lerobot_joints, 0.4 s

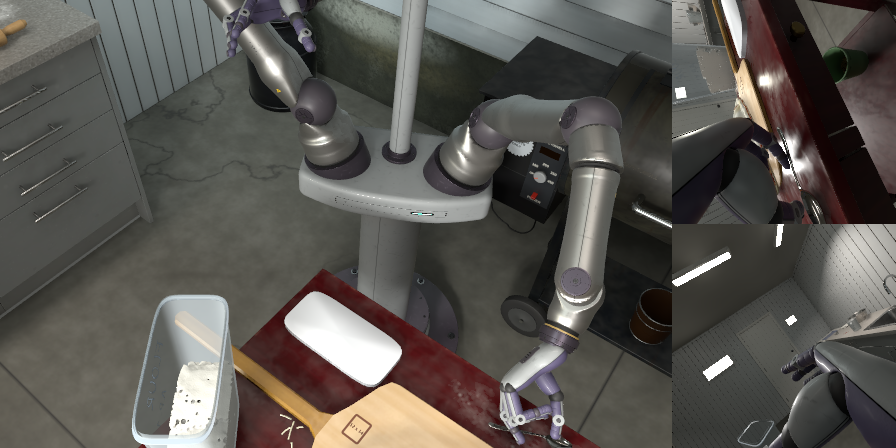R joints -78 -24 119 85 -96 -32, 304 -214 1321, 94 29 -19, 33 -92 22, 106, tips 16 -12 136, 28 115 137, 5 116 138, -18 116 134. L joints 8 40 80 49 15 -159, 703 312 885, 76 33 -56, -26 94 20, 19, tips 17 -22 136, 25 -79 138, 5 -36 99, -11 -31 88. Camera 1195 55 1902, -65 -12 -75, -18 98 1
{"right_j1.pos": -77.7, "right_j2.pos": -24.3, "right_j3.pos": 118.7, "right_j4.pos": 85.2, "right_j5.pos": -96.2, "right_j6.pos": -31.9, "right_grip.pos": 100, "right_thumb_x.pos": 16.4, "right_thumb_y.pos": -12.1, "right_thumb_z.pos": 135.7, "right_index_x.pos": 28.4, "right_index_y.pos": 114.7, "right_index_z.pos": 137.3, "right_middle_x.pos": 5.5, "right_middle_y.pos": 115.8, "right_middle_z.pos": 137.9, "right_ring_x.pos": -17.6, "right_ring_y.pos": 115.8, "right_ring_z.pos": 133.9, "left_j1.pos": 7.6, "left_j2.pos": 40.4, "left_j3.pos": 80.3, "left_j4.pos": 48.9, "left_j5.pos": 14.6, "left_j6.pos": -159.5, "left_grip.pos": 18, "left_thumb_x.pos": 16.7, "left_thumb_y.pos": -22.2, "left_thumb_z.pos": 136.3, "left_index_x.pos": 25.0, "left_index_y.pos": -79.0, "left_index_z.pos": 137.9, "left_middle_x.pos": 5.5, "left_middle_y.pos": -35.8, "left_middle_z.pos": 98.7, "left_ring_x.pos": -10.9, "left_ring_y.pos": -30.7, "left_ring_z.pos": 88.3}

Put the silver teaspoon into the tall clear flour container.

{"right_j1.pos": -77.7, "right_j2.pos": -24.3, "right_j3.pos": 118.7, "right_j4.pos": 85.2, "right_j5.pos": -96.2, "right_j6.pos": -31.9, "right_grip.pos": 100, "right_thumb_x.pos": 16.4, "right_thumb_y.pos": -12.1, "right_thumb_z.pos": 135.7, "right_index_x.pos": 28.4, "right_index_y.pos": 114.7, "right_index_z.pos": 137.3, "right_middle_x.pos": 5.5, "right_middle_y.pos": 115.7, "right_middle_z.pos": 137.9, "right_ring_x.pos": -17.6, "right_ring_y.pos": 115.8, "right_ring_z.pos": 133.9, "left_j1.pos": 9.7, "left_j2.pos": 38.6, "left_j3.pos": 82.3, "left_j4.pos": 51.7, "left_j5.pos": 19.4, "left_j6.pos": -161.4, "left_grip.pos": 20, "left_thumb_x.pos": 16.3, "left_thumb_y.pos": -21.4, "left_thumb_z.pos": 136.4, "left_index_x.pos": 25.0, "left_index_y.pos": -81.5, "left_index_z.pos": 138.0, "left_middle_x.pos": 5.5, "left_middle_y.pos": -36.0, "left_middle_z.pos": 99.1, "left_ring_x.pos": -10.9, "left_ring_y.pos": -30.2, "left_ring_z.pos": 88.6}
